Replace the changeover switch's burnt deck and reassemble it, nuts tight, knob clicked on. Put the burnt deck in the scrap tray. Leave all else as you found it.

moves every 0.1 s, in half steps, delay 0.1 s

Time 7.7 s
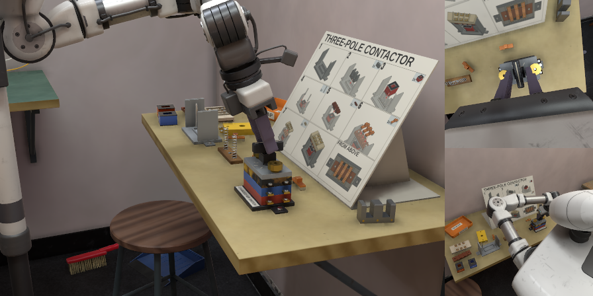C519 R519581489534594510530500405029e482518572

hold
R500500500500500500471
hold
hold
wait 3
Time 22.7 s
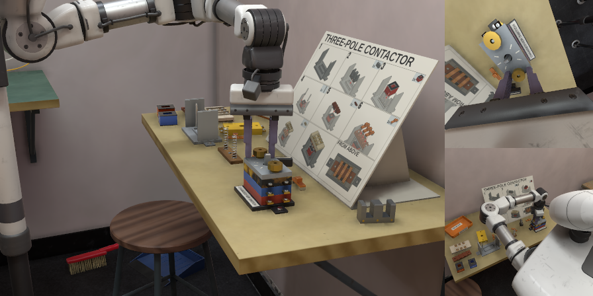C519 R516588498500600500401500514032e480524581

R500500500500616500500
R500500500500618500500
R500500500498618499500
R500500500500616500500
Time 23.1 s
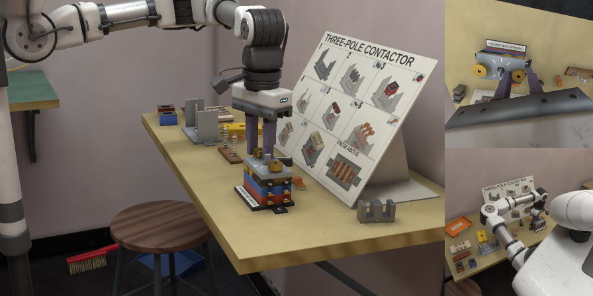C519 R516588498500600500445500583032e480526582

R500500500500616500500
R501500498500616500500
R500500500500616500500
R500500500500616500500
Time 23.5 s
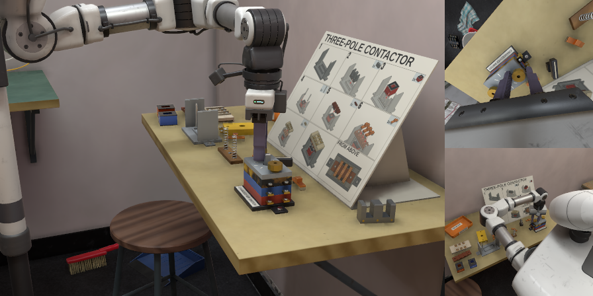C519 R516588498500600500525500597032e480529582

R500500500500608500500
R500500500500570500500
R500500500500528500500
hold
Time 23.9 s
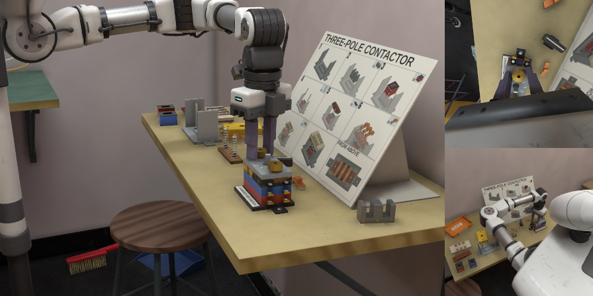C519 R516588498500600500577500564032e480530582

R500500500500500500483
hold
hold
hold
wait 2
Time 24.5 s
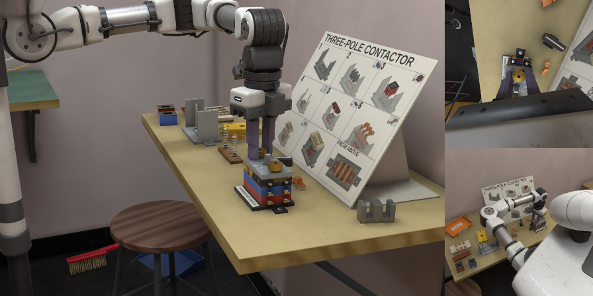C519 R516588498500600500577500564024e480530582

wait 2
R500500500500454500500
R500500500500406500500e500500500
R500500500500384500500
R500502500500384500500
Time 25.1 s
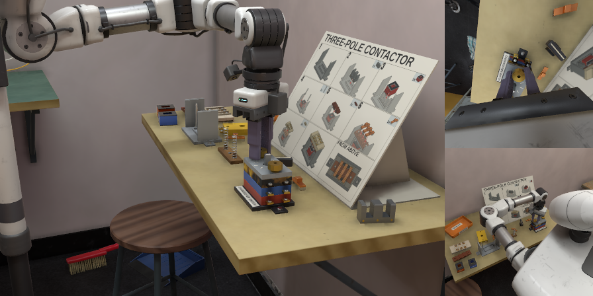C519 R516588498500600500553500585024e480530582

R500502500500384500500
R500502500500384500500
R500502500502384501500
R500502500502384501500
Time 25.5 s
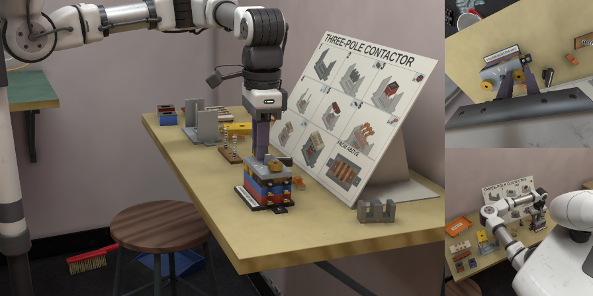C519 R516588498500600499473501596024e480528582

R499502502500384500500
R499502502500384500500
R499502502499384502500
R500502500499384502500
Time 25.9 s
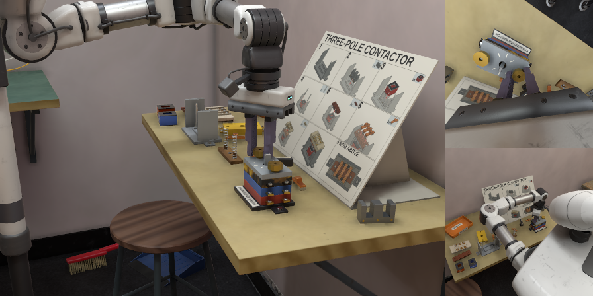C519 R516588498501600500410501544024e480525582

R499502502501382503500e498490499
R499502502501382503500
R499502502501384503500
R499502502500384500500
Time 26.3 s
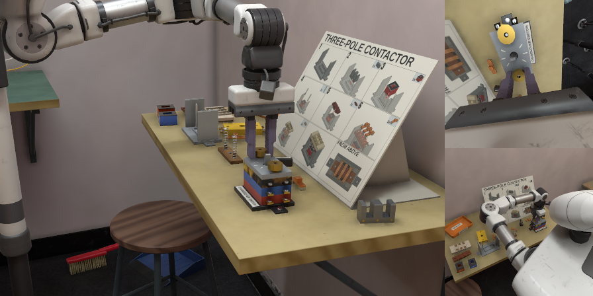C519 R516588498501600500407500463024e479522581

R499502502500384500500
R499502502499384502500
R499502502499384502500e499490497
R499502502500382500500
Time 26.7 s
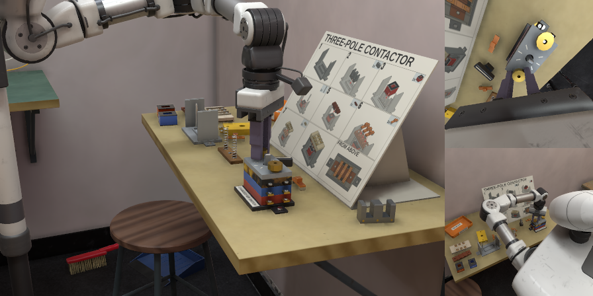C519 R516588498501600500465500406024e479519580

R499502502500382500500
R499502502500384500500
R499502502500384500500
R499502502500384500500
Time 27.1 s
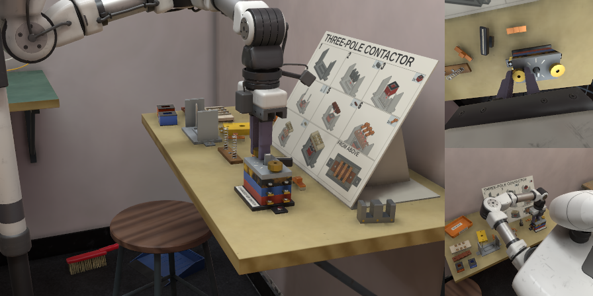C519 R516588498500600500547500412024e478515580

R499504502500384500500
R500504500500392500510
R500504500500430500508
R500504500500472500500
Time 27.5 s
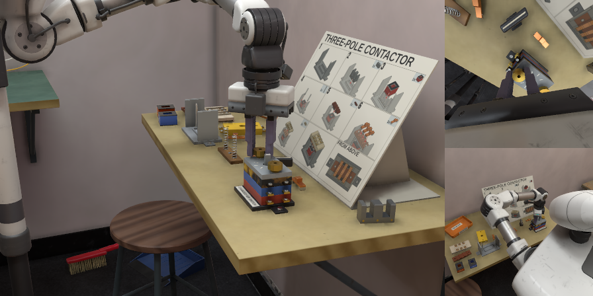C519 R516588498501600500596499473024e477510578

hold
hold
hold
R500498500
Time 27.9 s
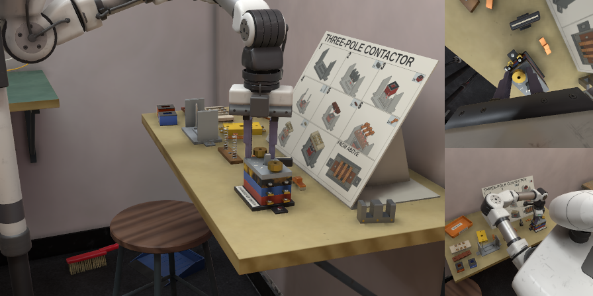C519 R516589498500600500599499485032e477509578

hold
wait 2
R500500500500546500500
R500500500500592500500
R500500500500614500500
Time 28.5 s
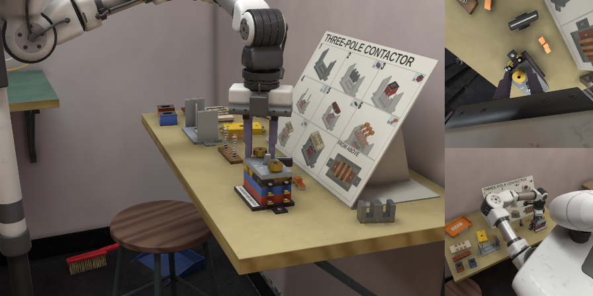C519 R516588498501600500597499474032e477510578

R500500500500616500500
R500500500500616500500
R500500500500616500500
R500500500500616500500
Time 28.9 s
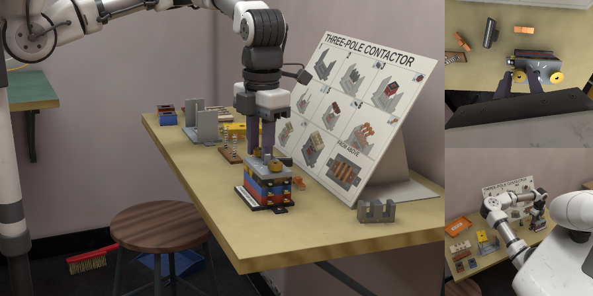C519 R516588498500600500555500417032e478515580

R500500500500616500500
R500500500500616500500
R500502500500618500500
R500500500500618500500
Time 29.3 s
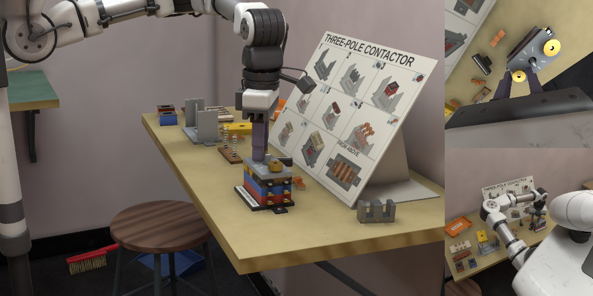C519 R516588498500600500465500406032e479519581

R500500500500616500500
R500500500500616500500
R500500500500616500500
R500500500500616500500
